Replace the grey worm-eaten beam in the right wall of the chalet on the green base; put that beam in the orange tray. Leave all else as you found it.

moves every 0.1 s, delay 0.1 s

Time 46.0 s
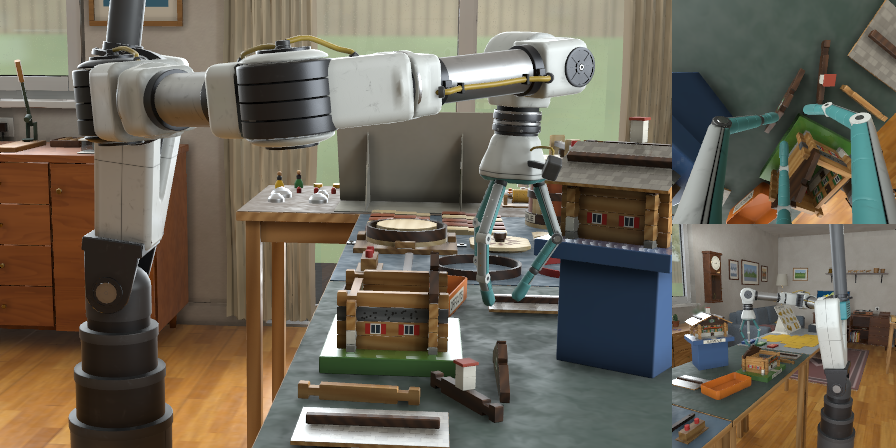C509 R555575587496600501401496510052t500484699i535520699m465521700e487513533

R491429514
R488432518499500499500
R485438523e503466510
R482447528499500499500e502464510
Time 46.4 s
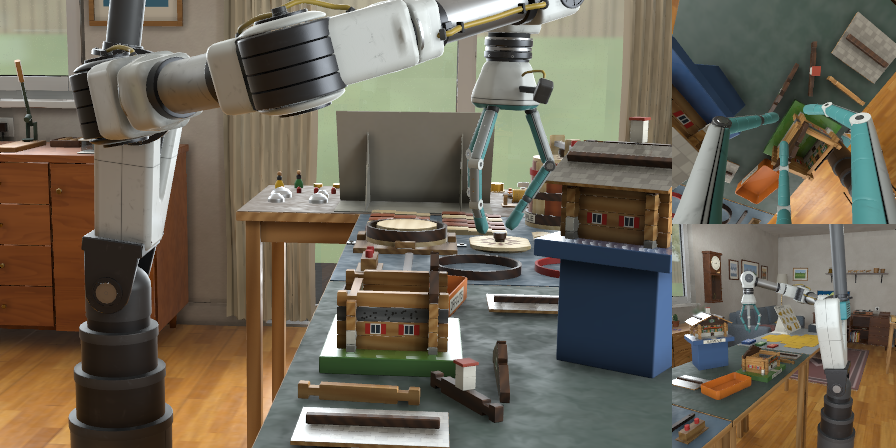C509 R552553591497600501401497510052t500484699i535520699m465521700e488504535

R479456533e498462510
R476467538e500470510
R475477541
R475490541500500500500
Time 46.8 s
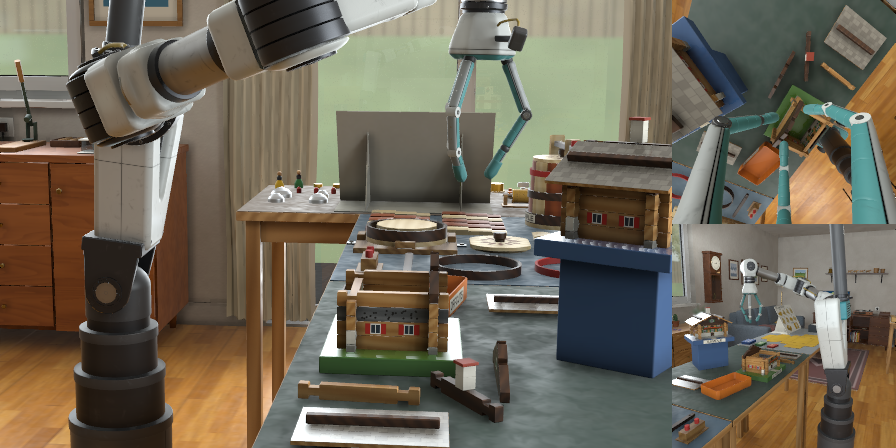C509 R546539601498600500400498510052t500484699i535520699m465521700e489492539

R477502538
R480520532500500499500
R484536527
R487550520
